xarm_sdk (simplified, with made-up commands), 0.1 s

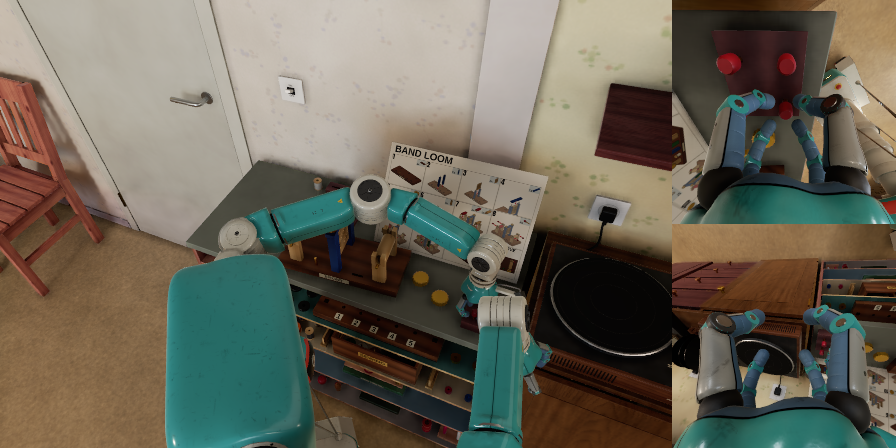R 536 -161 242, 33 -1 -95, -5 100 -3, 58, tips 0 -36 123, 36 0 123, 0 36 123, -36 0 123. L 577 93 63, 0 0 -100, 12 -99 0, 31, tips 0 22 123, 22 0 123, 0 -22 123, -22 0 123. Base. Camera 170 -534 1125, 9 69 -72, 97 -22 -8
right.set_servo_cartesian([535.9, -160.6, 242.4, -178.2, 18.9, -176.8])
right.set_gripper_position(390)
right.move_thumb(0.0, -35.6, 123.0)
right.move_index(35.9, 0.0, 123.3)
right.move_middle(0.0, 35.7, 123.0)
right.move_ring(-35.6, 0.0, 123.4)
left.set_servo_cartesian([576.7, 92.6, 63.3, -179.9, 0.2, 6.8])
left.set_gripper_position(211)
left.move_thumb(0.0, 22.4, 123.1)
left.move_index(22.4, 0.0, 122.6)
left.move_middle(0.0, -22.4, 123.1)
left.move_ring(-22.1, 0.0, 123.3)
base.move(0.0, 0.0, 0.0)

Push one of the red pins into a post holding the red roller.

right.set_gripper_position(389)
right.move_thumb(0.0, -36.0, 123.4)
right.move_index(35.6, 0.0, 123.2)
right.move_middle(0.0, 35.8, 122.8)
right.move_ring(-35.8, 0.0, 123.4)
left.set_servo_cartesian([576.5, 92.4, 61.7, -179.9, 0.2, 6.8])
left.set_gripper_position(57)
left.move_thumb(0.0, 10.0, 123.1)
left.move_index(11.2, 0.0, 123.2)
left.move_middle(0.0, -10.1, 123.1)
left.move_ring(-9.8, 0.0, 123.3)
